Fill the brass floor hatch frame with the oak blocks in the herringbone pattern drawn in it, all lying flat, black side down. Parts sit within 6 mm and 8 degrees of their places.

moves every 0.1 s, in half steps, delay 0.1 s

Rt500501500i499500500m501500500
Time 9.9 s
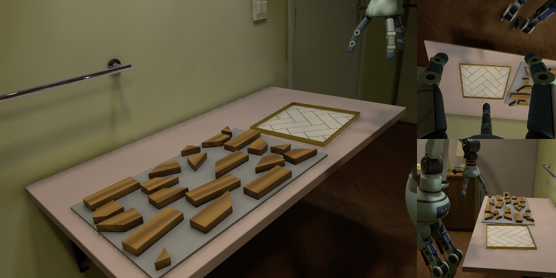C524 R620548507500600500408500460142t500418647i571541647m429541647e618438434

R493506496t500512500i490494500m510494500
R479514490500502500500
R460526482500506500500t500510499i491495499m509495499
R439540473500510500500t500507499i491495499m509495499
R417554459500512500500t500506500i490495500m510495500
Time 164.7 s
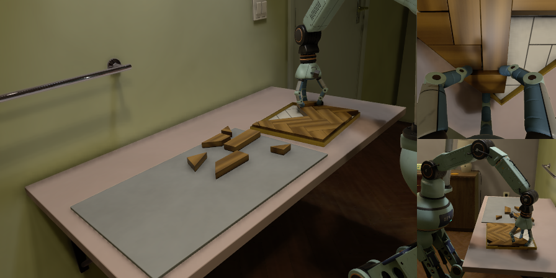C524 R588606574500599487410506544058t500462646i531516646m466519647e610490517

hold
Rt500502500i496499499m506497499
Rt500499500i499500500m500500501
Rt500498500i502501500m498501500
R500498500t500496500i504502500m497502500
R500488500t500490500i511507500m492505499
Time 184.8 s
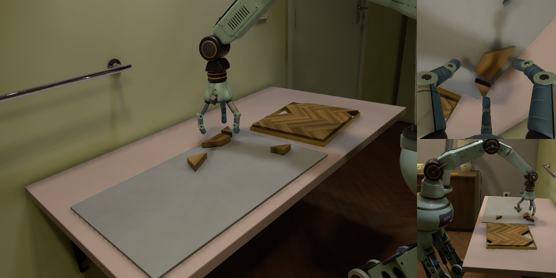C524 R500600513499600499424500565104t500440647i552530647m448530647e565489482

R485508490502502501500
R495504496
hold
hold
R501518498t500515500i490494500m510494500
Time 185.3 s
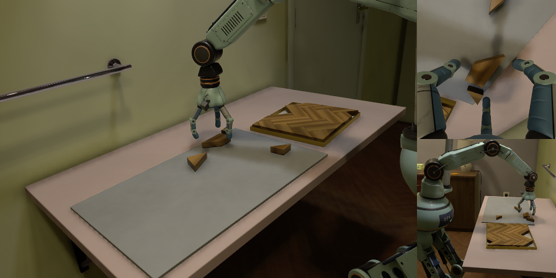C524 R496602510499600500426499567104t500440647i552530647m448530647e562492480

R501532498500502500500
R501530498i490494500m510494500
R500516500t500503500i490494500m510494500
Rt500505500i490494500m510494500
Rt500511500i490494500m511494500
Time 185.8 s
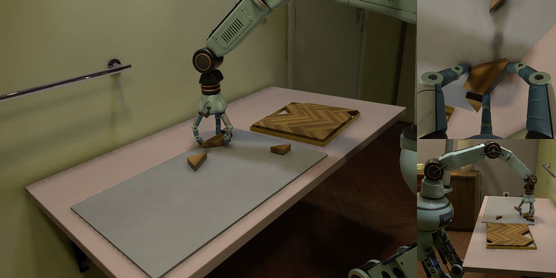C524 R496607510499600500426499568076t500454647i540523647m460523647e561495480

Rt500512500i490494500m509495500
Rt500501500i495497500m505497500
Ri494496499m500500499
Rt500506498i495496498m505496498
R500498500t500511498i491494497m509494497
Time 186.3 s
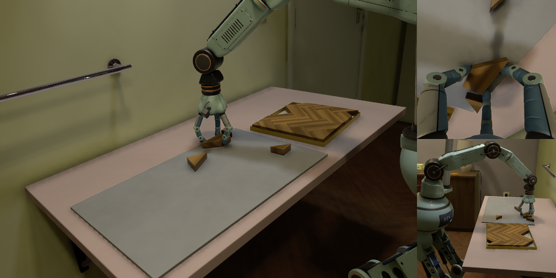C524 R496607510499600500426499568060t500460648i532519648m469519647e561495480

R500490500t500511498
R503480500i492493497
R504470501500504500500
R508462506500508500500
R517464514500516500500
